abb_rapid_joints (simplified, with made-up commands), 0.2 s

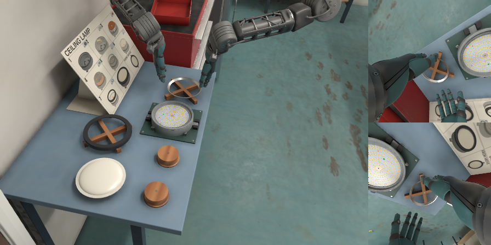R joints -9 29 -49 115 38 -87 132, 156 -13 142, -36 78 -51, -14 -59 -80, 40, tips 68 88 87, 33 138 103, 5 148 108, -22 140 103. L joints -24 36 -43 123 34 -70 155, 146 37 143, 6 -86 -51, 42 -44 79, 41, tips 69 -88 86, 34 -138 103, 6 -148 108, -22 -139 103. Torso joints 622. Base. Camera 1098 371 825, -68 -25 -69, -39 92 5
T_ROB_R: MoveAbsJ [-9.3,28.5,-48.8,114.7,38.0,-87.3,132.1], v10, fine, tool0;
T_ROB_R: g_MoveTo 40.1;
T_ROB_R: Set_thumb [68.4,87.7,86.8];
T_ROB_R: Set_index [32.9,137.8,102.7];
T_ROB_R: Set_middle [5.2,147.7,107.6];
T_ROB_R: Set_ring [-21.6,139.6,103.3];
T_ROB_L: MoveAbsJ [-23.7,36.0,-42.6,122.7,33.6,-70.1,155.2], v10, fine, tool0;
T_ROB_L: g_MoveTo 40.5;
T_ROB_L: Set_thumb [68.6,-87.6,86.4];
T_ROB_L: Set_index [33.6,-138.2,102.7];
T_ROB_L: Set_middle [5.6,-148.0,107.9];
T_ROB_L: Set_ring [-21.8,-139.3,102.9];
Set_torso [622.3];
Set_base [0.0,0.0,0.0];

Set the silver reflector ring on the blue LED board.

T_ROB_R: MoveAbsJ [-8.2,27.5,-49.8,111.5,39.9,-89.5,130.5], v100, fine, tool0;
T_ROB_R: g_MoveTo 40.5;
T_ROB_R: Set_thumb [68.5,87.5,87.0];
T_ROB_R: Set_index [33.3,137.6,102.9];
T_ROB_R: Set_middle [5.6,148.3,108.3];
T_ROB_R: Set_ring [-21.6,138.9,102.9];
T_ROB_L: MoveAbsJ [-25.3,36.3,-42.6,120.9,35.9,-67.4,156.6], v100, fine, tool0;
T_ROB_L: g_MoveTo 40.4;
T_ROB_L: Set_thumb [68.8,-87.4,86.4];
T_ROB_L: Set_index [33.2,-137.6,102.2];
T_ROB_L: Set_middle [5.5,-148.0,107.8];
T_ROB_L: Set_ring [-21.7,-139.5,103.7];
Set_base [0.2,0.0,0.0];
